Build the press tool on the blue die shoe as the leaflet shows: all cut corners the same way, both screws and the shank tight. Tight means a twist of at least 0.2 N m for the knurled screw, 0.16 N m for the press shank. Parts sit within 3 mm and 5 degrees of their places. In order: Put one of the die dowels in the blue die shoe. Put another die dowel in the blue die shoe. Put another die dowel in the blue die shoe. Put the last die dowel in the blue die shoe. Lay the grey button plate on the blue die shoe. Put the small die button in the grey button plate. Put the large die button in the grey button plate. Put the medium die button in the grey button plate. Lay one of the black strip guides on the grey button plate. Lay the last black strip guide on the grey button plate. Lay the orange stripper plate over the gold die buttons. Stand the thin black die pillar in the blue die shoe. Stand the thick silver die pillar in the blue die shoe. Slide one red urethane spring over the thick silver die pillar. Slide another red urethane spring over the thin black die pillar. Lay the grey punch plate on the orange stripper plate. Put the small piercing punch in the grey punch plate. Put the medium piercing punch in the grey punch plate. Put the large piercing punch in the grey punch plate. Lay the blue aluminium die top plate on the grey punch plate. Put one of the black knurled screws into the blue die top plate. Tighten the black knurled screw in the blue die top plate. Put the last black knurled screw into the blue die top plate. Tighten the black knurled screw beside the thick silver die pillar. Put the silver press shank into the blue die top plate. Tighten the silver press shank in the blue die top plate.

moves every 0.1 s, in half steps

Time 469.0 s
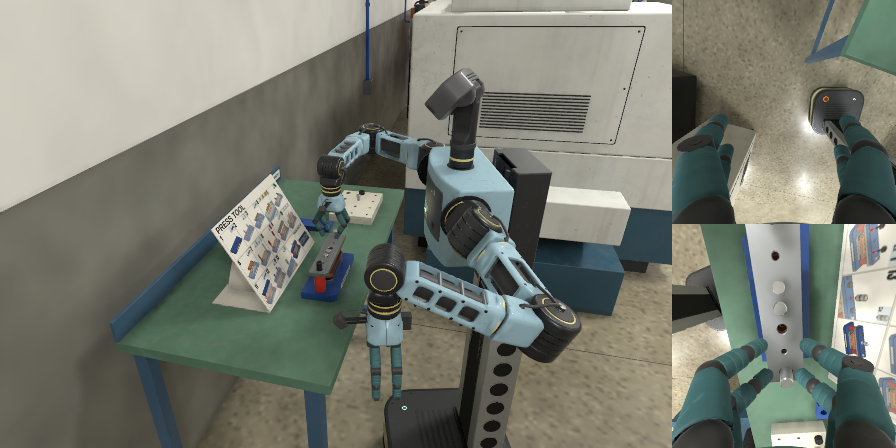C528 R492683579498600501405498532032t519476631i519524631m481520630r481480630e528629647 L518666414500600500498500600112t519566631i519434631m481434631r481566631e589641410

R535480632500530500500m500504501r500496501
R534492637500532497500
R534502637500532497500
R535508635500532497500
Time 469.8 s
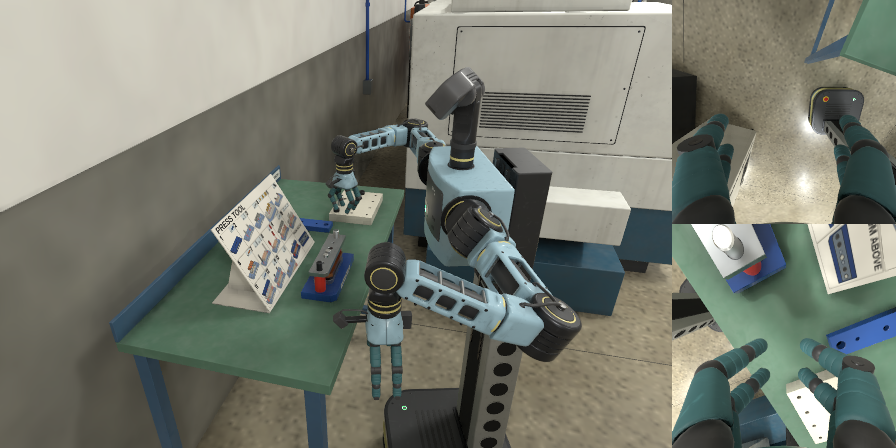C528 R504684625499600500424500565033t519475631i519524631m481524631r481476631e568631663 L518666415500600500498500600112t519566631i519434631m481434631r481566631e589641410

R536518636502532499500e597508499 Le500498500
R536518636503532500500
R535518635501532502500
R536520633500532500500
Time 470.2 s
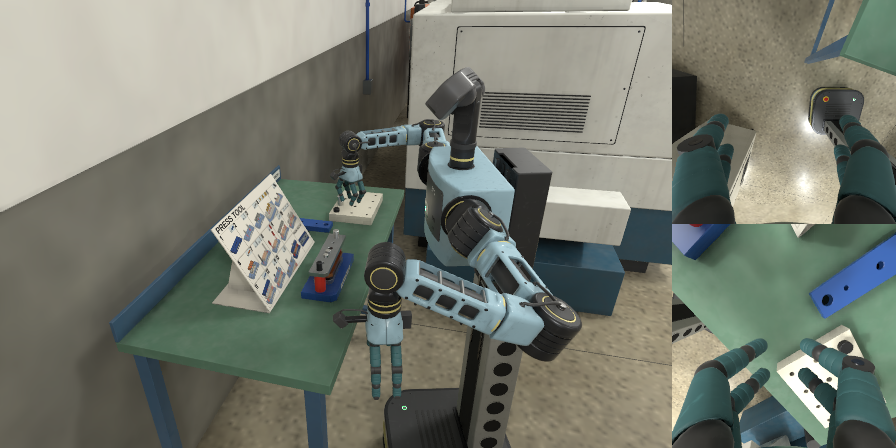C528 R509687648499600500437500578033t519475631i519524631m481524631r481476631e583632663 L518666415500600500498500600112t519566631i519434631m481434631r481566631e589641410

R537518635502532499500
R536518636502532499500e539502488
R536518636502532499500e530504493
R535520635502532499500e515504496
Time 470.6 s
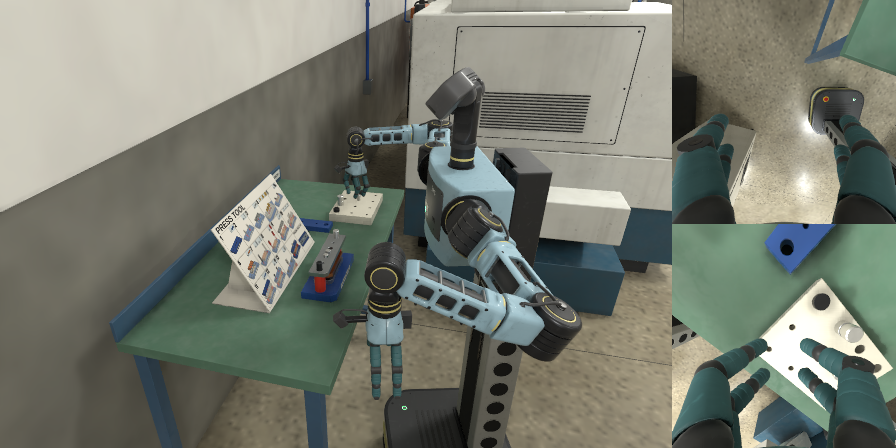C528 R515690670500600499452501588033t519475631i519524631m481524631r481476631e591632661 L519666415500600500498500600112t519566631i519434631m481434631r481566631e589641410

R535520635502532499500e506502498
R536522633503532500500e500500500
R535528629503532500500e491502502
R530552608503526500500
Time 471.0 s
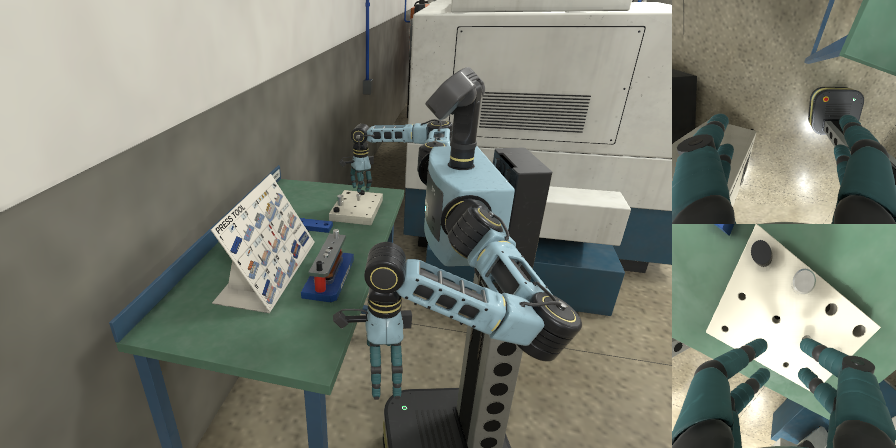C528 R521694692500600499469501595033t519475631i519524631m481524631r481476631e591632661 L519666415500600500498500600112t519566631i519434631m481434631r481566631e589641410

R521576580503520500500
R512576546
R507560522
R505532506
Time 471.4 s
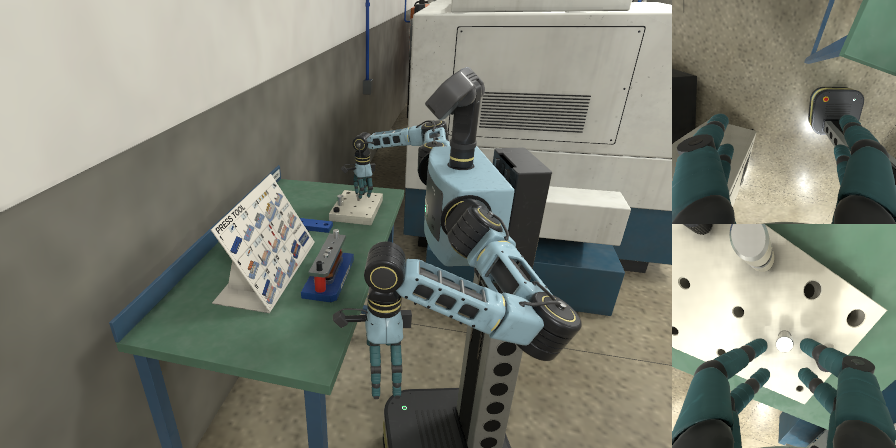C528 R522706700500600499475501597033t519475631i519524631m481524631r481476631e587633662 L518666415500600500498500600112t519566631i519434631m481434631r481566631e589641410

R503514500
hold
hold
hold
Rt500511500i500489500m500489500r500511500
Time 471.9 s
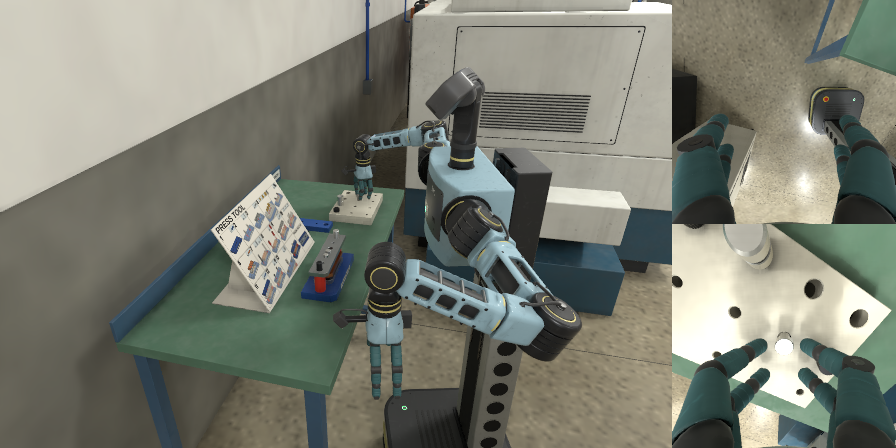C528 R523707700500600500475500597033t519475631i519524631m481524631r481476631e587633662 L518666415500600500498500600112t519566631i519434631m481434631r481566631e589641410

hold
Rt500511500i500489500m500490500r500510500
Rt500503499i500495498m500494498r500506498
Rt500506497i500488495m500490495r500511495
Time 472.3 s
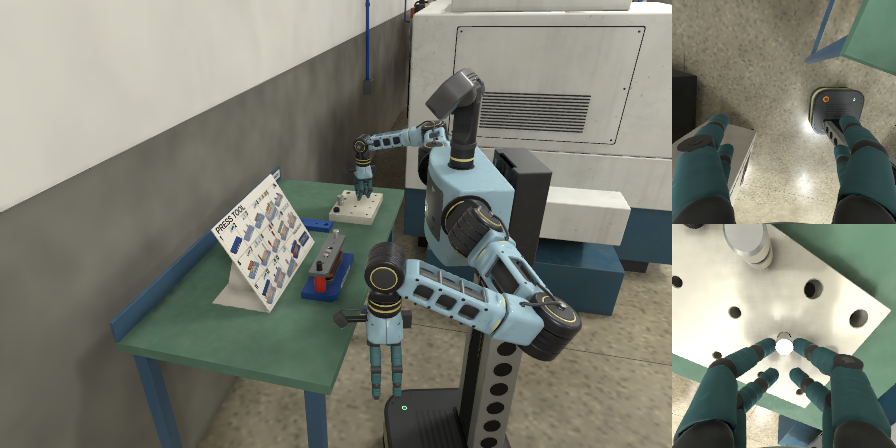C528 R523707700500600500475500597015t519485631i519516631m481513631r481487631e587633662 L519666415500600500498500600112t519566631i519434631m481434631r481566631e589641410

Rt500511495i500481491m500484492r500516492
R501490502
R501476502t500512495i500481492r500510495
R502456499r500509496
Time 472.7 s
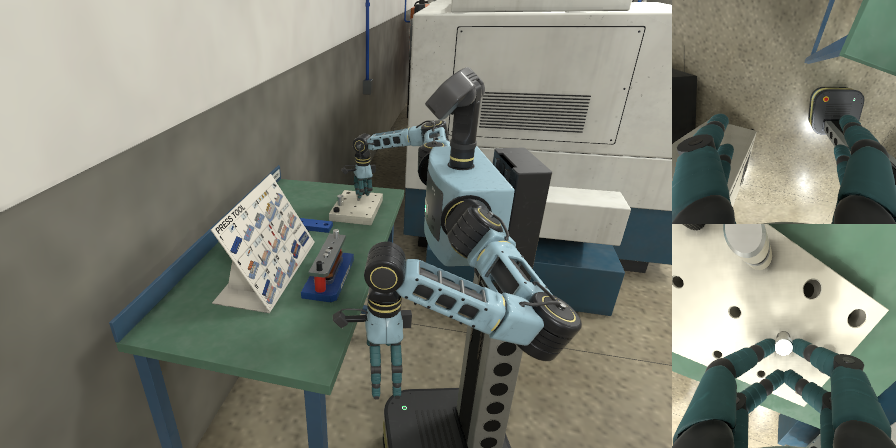C528 R523706700500600500475500597013t519485630i519515630m481506627r481494627e587632662 L518666415500600500498500600112t519566631i519434631m481434631r481566631e589641410

R502438499m500491496
R502438499
R503458500
hold
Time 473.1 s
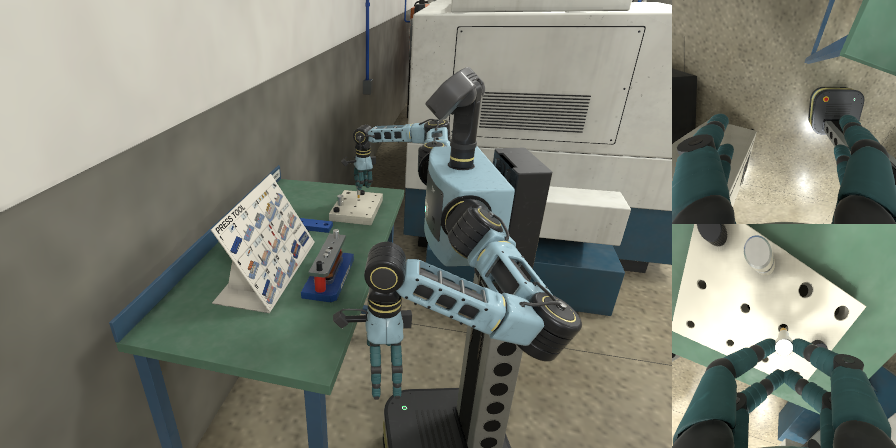C528 R523696700499600500475500597013t519486630i519515630m481506627r481494627e589632662 L519666415500600500498500600112t519566631i519434631m481434631r481566631e589641410

hold
hold
hold
R495480474500496500500e508504497
R488464444502490499500e515506496
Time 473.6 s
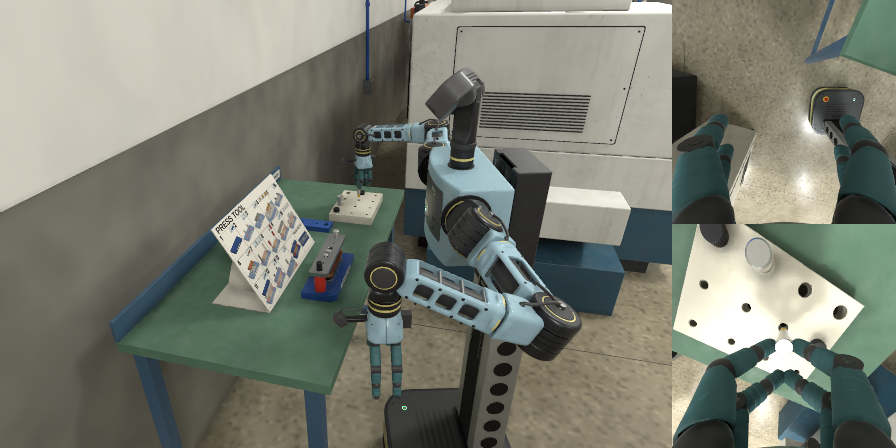C528 R522696699500600500475500597013t519486630i519515630m481506627r481494627e589632662 L518666415500600500498500600112t519566631i519434631m481434631r481566631e589641410

R480456407502484499500e519504495
R474458384500478500500e515502496
R472462371500476500500e509498498
R470466365497474500500
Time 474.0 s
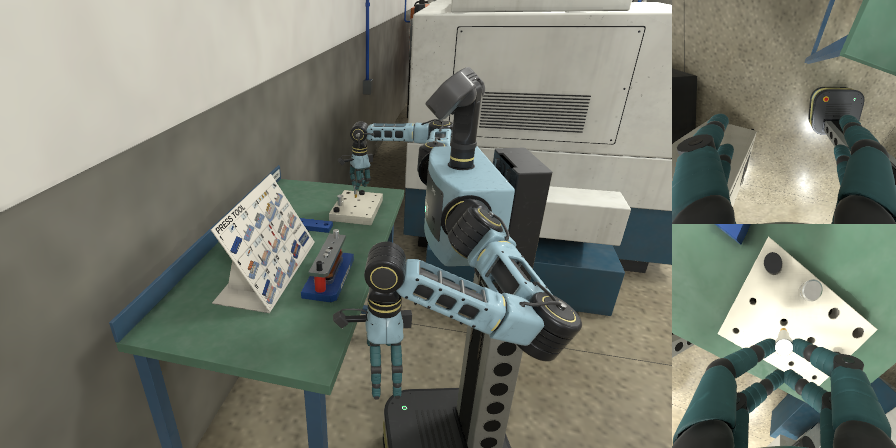C528 R518689682500600501464499593013t519486630i519515630m481506627r481494627e592632661 L519666415500600500498500600112t519566631i519434631m481434631r481566631e589641410

R470466365497474500500
R468468363497474500500
R470468365499474498500e466500508
R470468362499474498500e454502510
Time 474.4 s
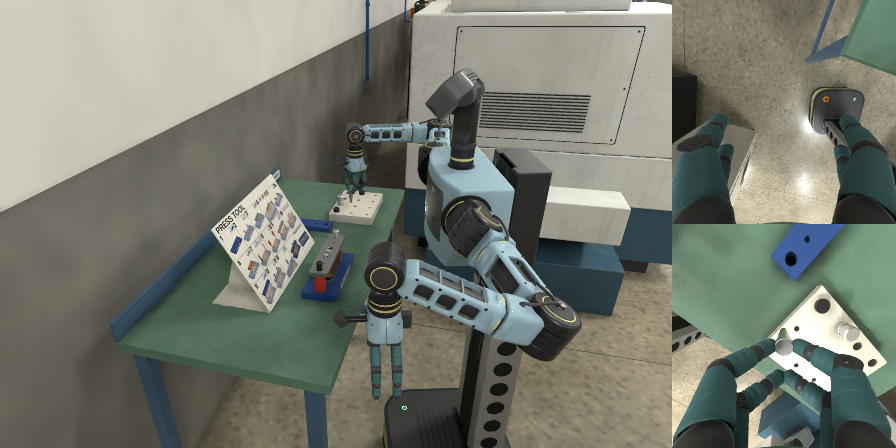C528 R513683660500600502451499587013t519486630i519515630m481506627r481494627e589631662 L519666415500600500498500600112t519566631i519434631m481434631r481566631e589641410

R471466363497474500500e443500511
R468466363498474501500e432498509
R470466365498474501500
R468468363498474501500
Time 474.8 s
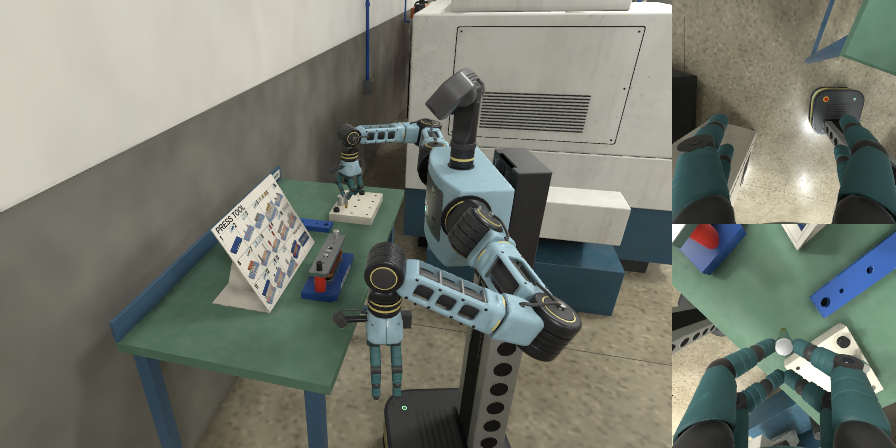C528 R507678637500600502438498579013t519486630i519515630m481506627r481494627e578631663 L518666415500600500498500600112t519566631i519434631m481434631r481566631e589641410

R470466365497474500500
R471468363497474500500
R471466363497474500500
R470468362499474498500e372480467
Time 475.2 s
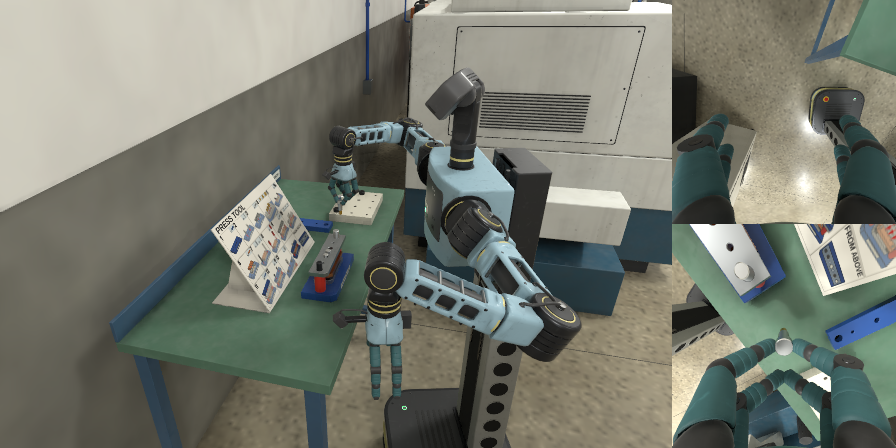C528 R502673615500600502427499569013t519486630i519515630m481506627r481494627e560630662 L518666415500600500498500600112t519566631i519434631m481434631r481566631e589641410

R470474362500474500500
R470484362500474500500
R473510365498476501500
R474532374497476500500
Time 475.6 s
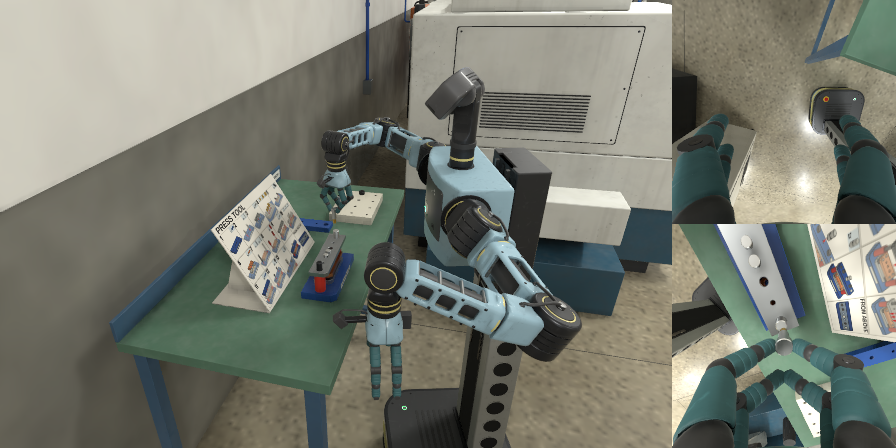C528 R496670592500600503418499557013t519486630i519515630m481506627r481494627e538627654 L518666415500600500498500600112t519566631i519434631m481434631r481566631e589641410

R480554397497480500500
R486560425498486501500e443514455
R492546456497492502500e471510475
hold
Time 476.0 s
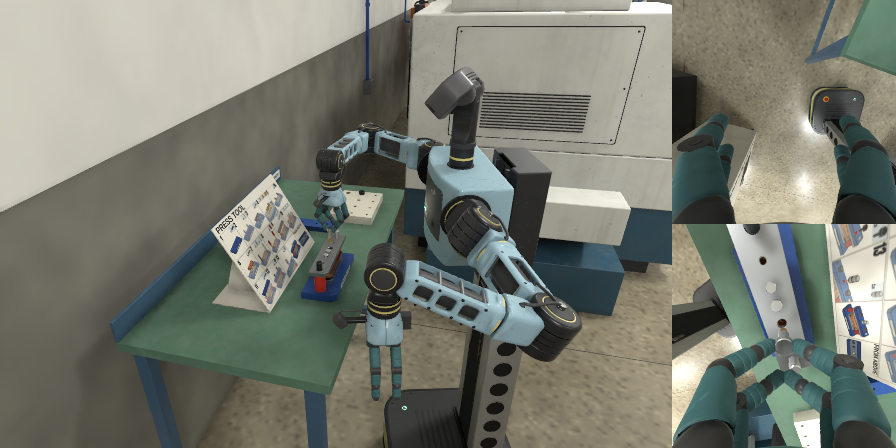C528 R493679578501600503413499550013t519486630i519515630m481506627r481494627e526628645 L518666415500600500498500600112t519566631i519434631m481434631r481566631e589640410

hold
hold
R501500502
hold
hold
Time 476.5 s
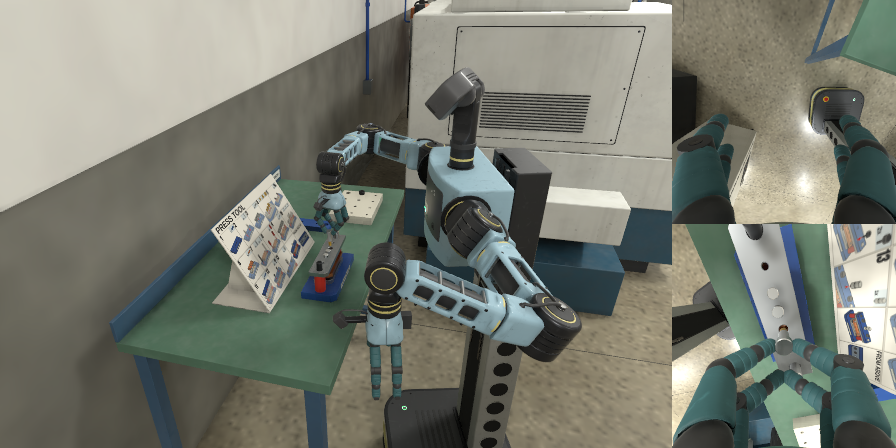C528 R492680577500600502413499549013t519486630i519515630m481506627r481494627e526629645 L518666415500600500498500600112t519566631i519434631m481434631r481566631e589641410

hold
R502500503
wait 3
R504504502
R504508502500500503500
R504514502
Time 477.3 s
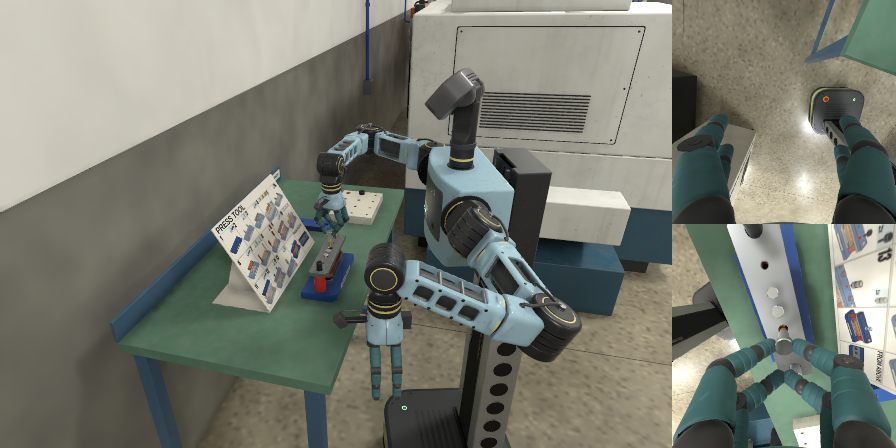C528 R493681577500600502413499549013t519486630i519515630m481506627r481494627e526629645 L518666415500600500498500600112t519566631i519434631m481434631r481566631e589641410

R502520503
R502530503501500502500
R501538502
R503548500
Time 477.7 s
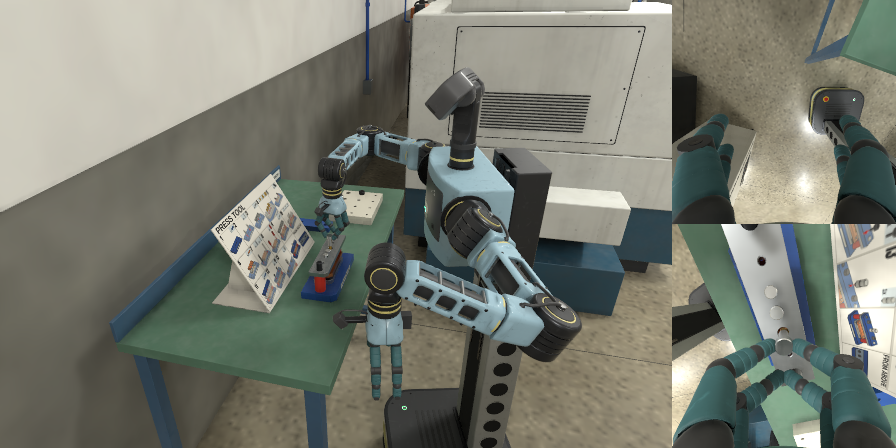C528 R493685577499600502413498549013t519486630i519515630m481506627r481494627e526631645 L518666415500600500498500600112t519566631i519434631m481434631r481566631e589641410

R503554500501500502500
R504542502
hold
hold
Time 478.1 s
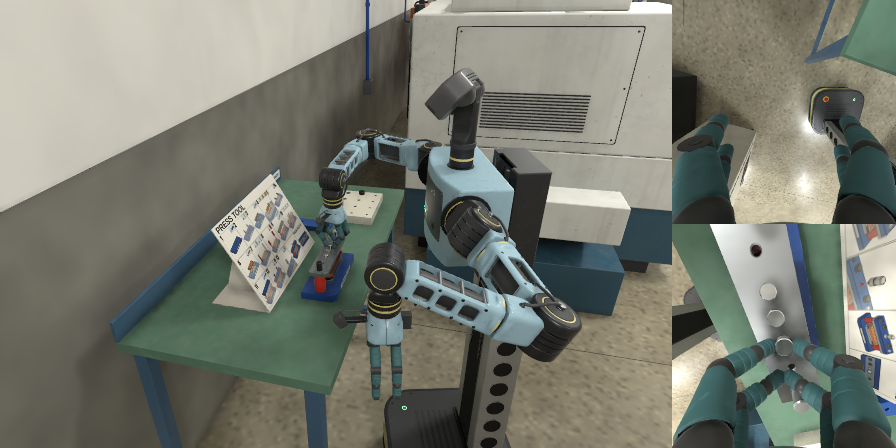C528 R493692577498600503413497549013t519486630i519515630m481506627r481494627e526634645 L518666415500600500498500600112t519566631i519434631m481434631r481566631e589641410

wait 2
Rt500506498i500490496m500495498r500505498
Rt500499500i500499500m500501500r500501500
R501496502t500498500i500502500m500502500r500498500
R501490502t500496500i500504500m500504500r500496500
R502462506500502500500t500490500i500511500m500513501r500486501
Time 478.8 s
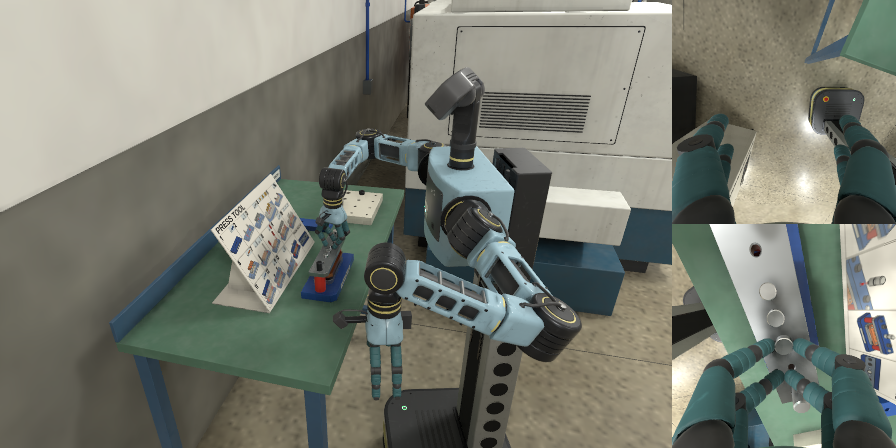C528 R493692577498600503413497549018t519483630i519517631m481508628r481492628e526633645 L518666415500600500498500600112t519566631i519434631m481434631r481566631e589641410

R504436515500506500500t500477501i500523500m500527503r500472503
R505430546498518501500t500476501i500524500m500531503r500468503
R507444582498532501500i500518500m500525502
R504466608498542501500r500486501
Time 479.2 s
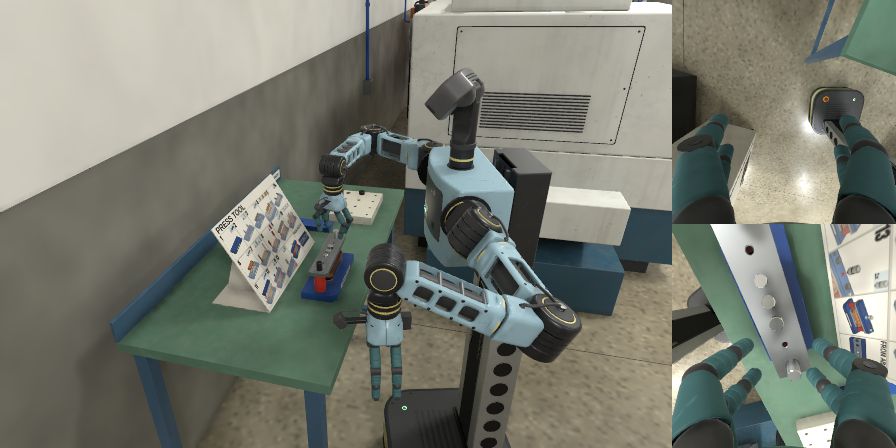C528 R493683581498600502416497554060t519461631i519538631m481533631r481466631e531630649 L518666414500600500498500600112t519566631i519434631m481434631r481566631e589641410

R500480618499548498500m500507500r500493500
R493494619499548498500
R489502617499548498500
R482512612500548500500
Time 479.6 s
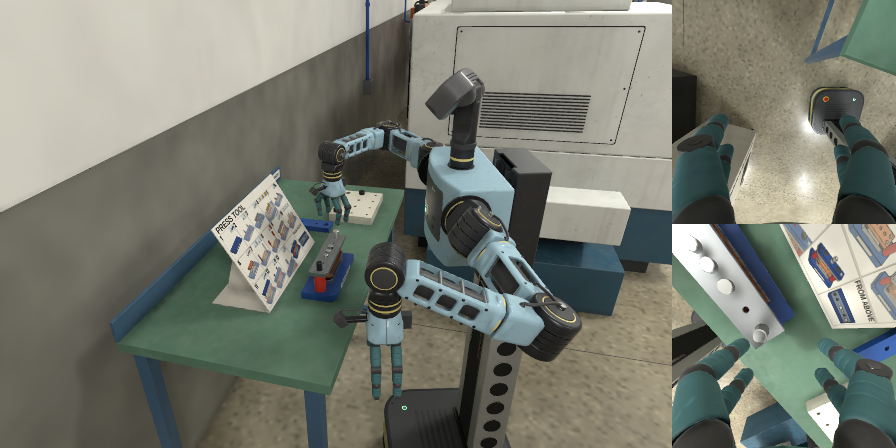C528 R492680602499600501435498576070t519457631i519543631m481543631r481457631e545630658 L518666415500600500498500600112t519566631i519434631m481434631r481566631e589641410

R475520609500548500500
R468530607500550500500
R464538605500548500500
R460542603500548500500
